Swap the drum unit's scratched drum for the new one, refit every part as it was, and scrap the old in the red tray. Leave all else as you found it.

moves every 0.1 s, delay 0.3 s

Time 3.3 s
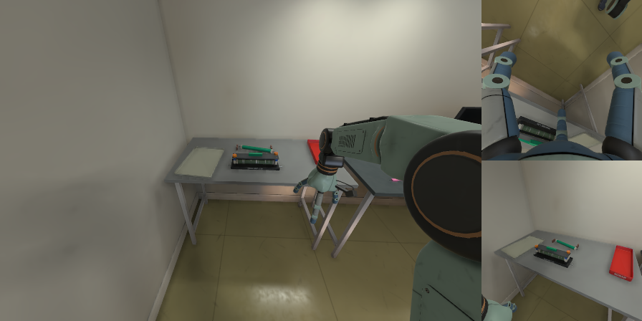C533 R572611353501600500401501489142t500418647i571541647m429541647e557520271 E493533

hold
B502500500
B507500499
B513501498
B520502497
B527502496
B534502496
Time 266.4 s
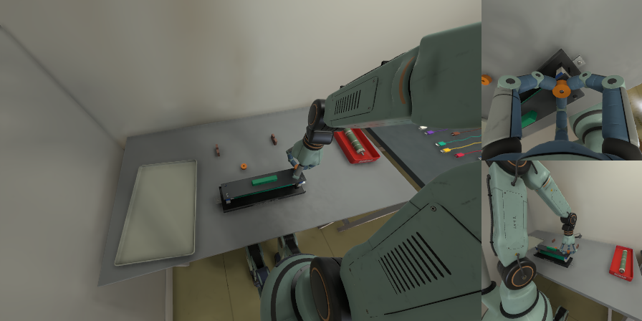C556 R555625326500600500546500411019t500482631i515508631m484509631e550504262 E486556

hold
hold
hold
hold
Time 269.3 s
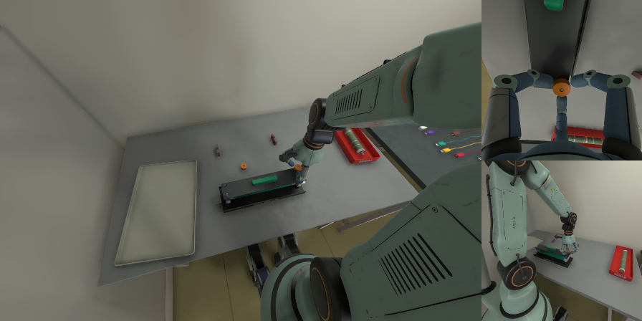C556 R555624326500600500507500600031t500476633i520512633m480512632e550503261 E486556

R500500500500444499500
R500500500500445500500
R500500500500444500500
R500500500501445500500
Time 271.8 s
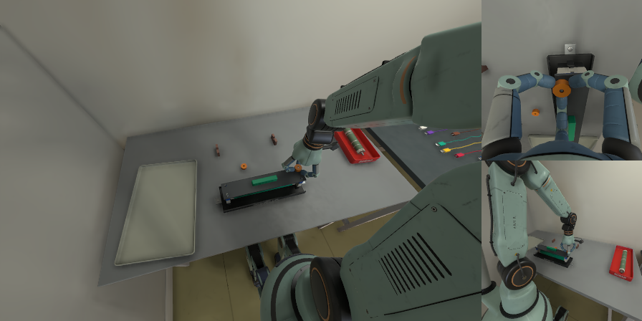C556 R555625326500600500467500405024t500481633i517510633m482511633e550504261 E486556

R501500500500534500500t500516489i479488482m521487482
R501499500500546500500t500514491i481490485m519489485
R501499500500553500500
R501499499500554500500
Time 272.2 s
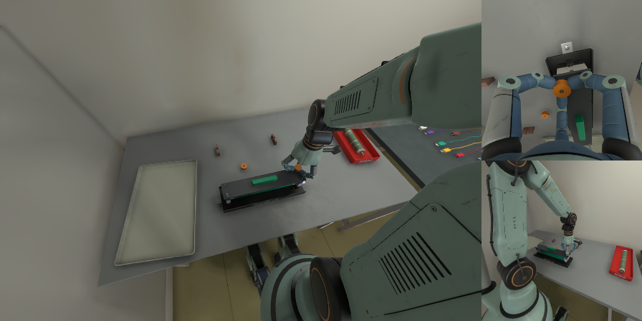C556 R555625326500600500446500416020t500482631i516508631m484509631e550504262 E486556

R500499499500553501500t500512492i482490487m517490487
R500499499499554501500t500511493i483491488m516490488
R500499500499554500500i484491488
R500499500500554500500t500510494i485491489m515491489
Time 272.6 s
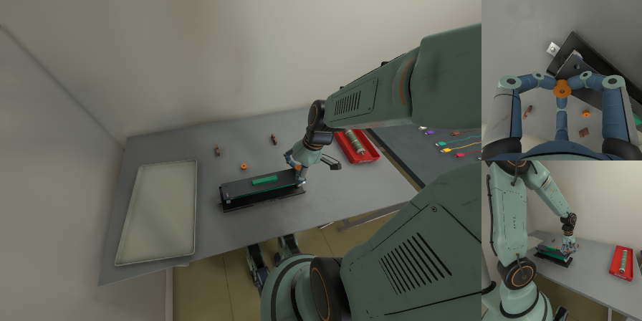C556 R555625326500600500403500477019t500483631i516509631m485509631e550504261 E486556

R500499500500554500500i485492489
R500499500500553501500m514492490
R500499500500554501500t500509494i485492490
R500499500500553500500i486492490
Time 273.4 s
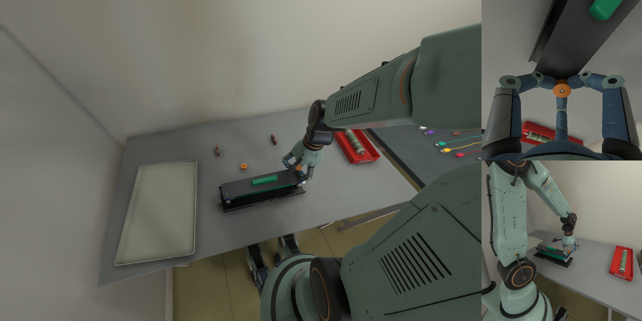C556 R555625326500600500482500598020t500482631i516508631m485509631e550504262 E486556

R500500500500554500500
R500500500500553500500
R500499500500553500500
R500499500500553501500
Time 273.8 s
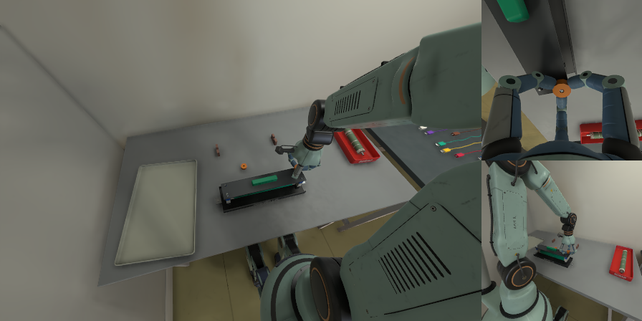C556 R555625326500600500560500580020t500482631i516508631m484509631e550504262 E486556

R500500500500554500500
R501500500500555500500
R501499500500553500500
R500500500500553500500
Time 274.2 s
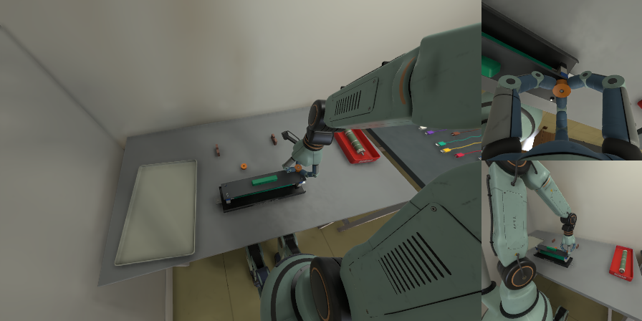C556 R555625326500600500599500513020t500482631i516508631m484509631e550504262 E486556

R500500500499553500500
R501499500499553501500t500510494i485492490m514492490
R501500500500553500500
R501500500500551500500
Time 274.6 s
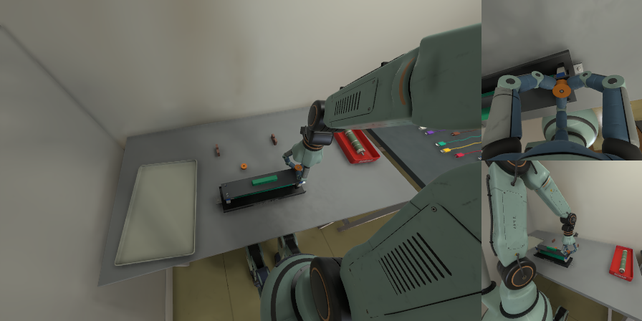C556 R555625326500600500577500437020t500482631i516508631m484508631e550504262 E486556

R501499500500532500500
hold
hold
hold
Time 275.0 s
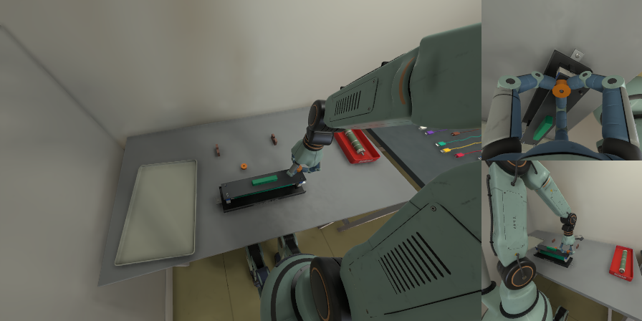C556 R555625326500600500514500401020t500482631i515508631m484508631e550504262 E486556

Rt500505497i493496495m508496495
Rt500500499i499500500m501500500
R501500500500498500500t500498500i502501500m498501500
R500500500500493500500t500496500i503502500m497501500
R500500500500475500500
R500500500500455500500m499501500
R500500500500447500500i501501500
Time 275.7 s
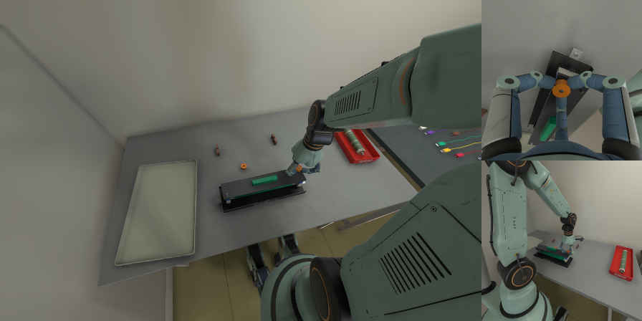C556 R555625326500600500511500401023t500480632i516509632m482509632e550504262 E486556

R500500500500445500500i502501500m499501500
R500500500500445500500t500499501i502501501
R500500500501445500500m499501501
R500500500501444500500i501501501
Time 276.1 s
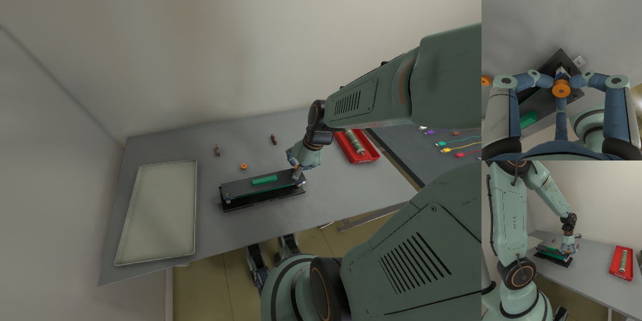C556 R555625326500600500562500422028t500477632i519510632m481510632e550504262 E486556

R500500500500445500500
R500500500500444500500m500501500
R500500500500445500500
R500500500500445500500
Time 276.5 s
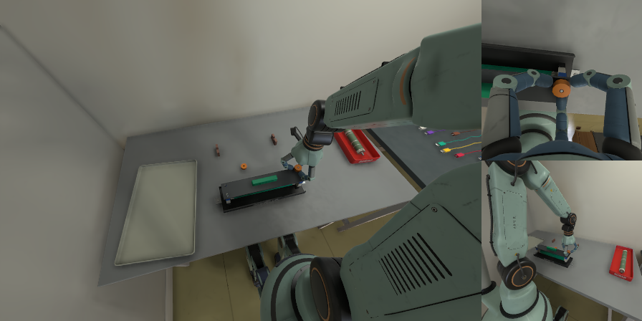C556 R555625326500600500600500493031t500476632i520511632m480511632e550504261 E486556

R500500500500446500500
R500499500500446500500
R500499500500444500500
R500500500501445500500
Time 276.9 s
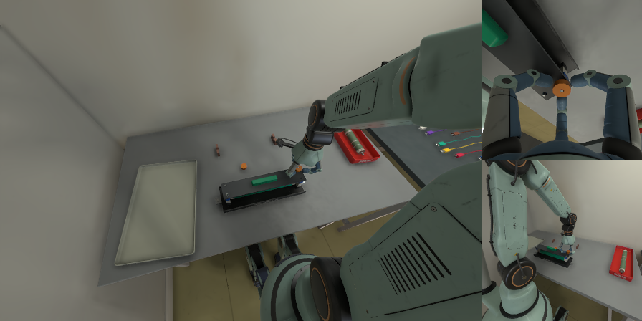C556 R555625326500600500571500570032t500476633i521512633m480512633e550504262 E486556

R500500500501444500500
R500500500500445500500
R500500500500445500500
R500500500500445500500
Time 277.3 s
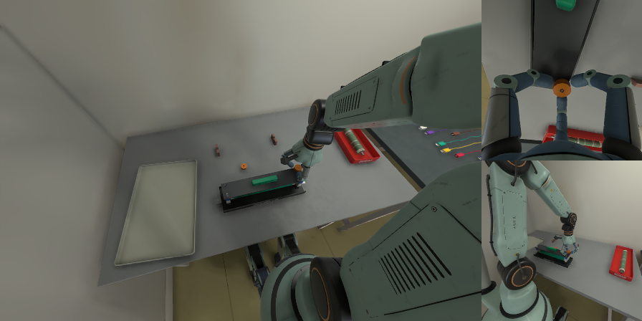C556 R555625326500600500496500600032t500476633i521512633m480512633e550503261 E486556

R500500500501445499500
R500500500501444499500
R500500500500444500500
R500500500500446500500
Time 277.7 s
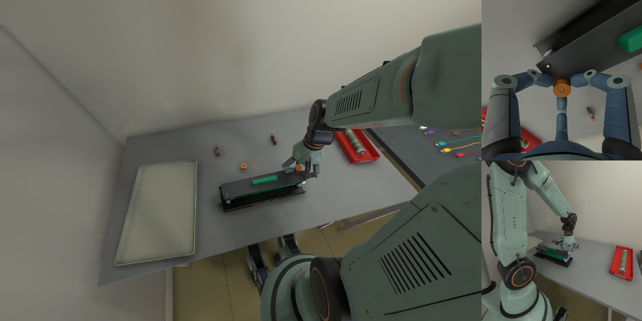C556 R555625326499600500424500565032t500476633i521512633m480512633e550504262 E486556

R500500500500446500500
R500500500500445500500
R500500500501445500500
R500500500501444500500
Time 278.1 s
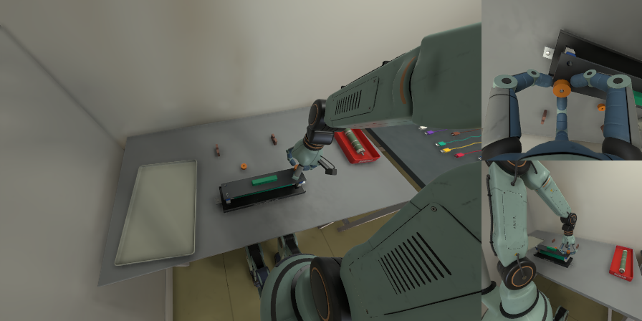C556 R555625326500600500401500487032t500476633i521512633m480512633e550504261 E486556

R500499500501450500500
R500500500500468500500
hold
hold
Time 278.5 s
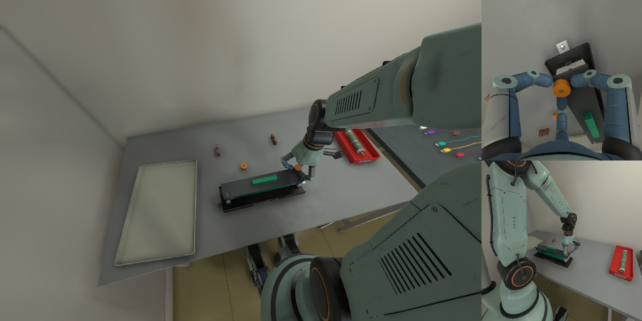C556 R555625326500600500443500418032t500476633i521512633m480512633e550504261 E486556

hold
R500500501t500505500i496498500m504497500
R500500501500501500500
R500500501500502500500t500505500i496498500m504497500
R500500500500504500500t500504500i496498500m504498500
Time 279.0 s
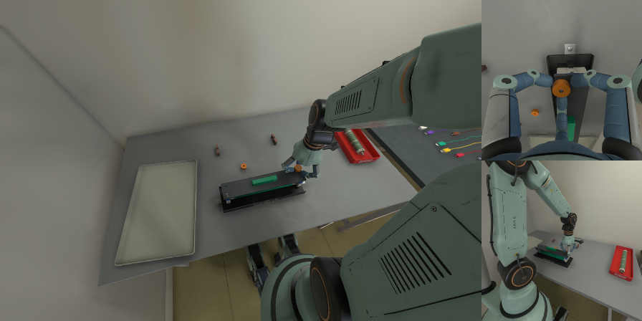C556 R555625326500600500468500405032t500476633i521512633m480512633e550504262 E486556

R500500500500511500500t500506496i490494493m510494493
R500500500500520500500t500513490i481489484m519489484
R500500500500534500500t500516487i477487479m522487479
R500499500500547500500t500513491i480489484m519488484
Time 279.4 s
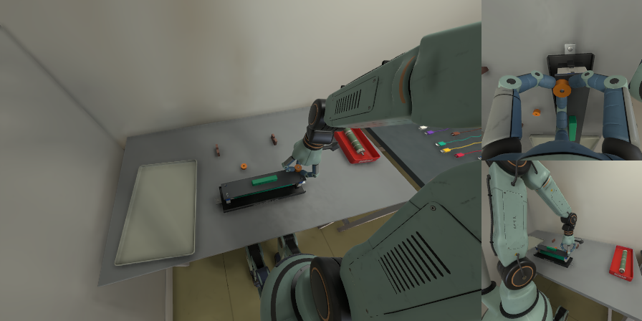C556 R555625326500600500465500406023t500481633i518510633m483510633e550504262 E486556

R500498500500552500500t500511492i481491486m517489486
R500498500499553500500t500510493i482492487m516489487
R500499501499553500500i483493488m516490488
R500499501500555500500t500509494i484493489m515490489
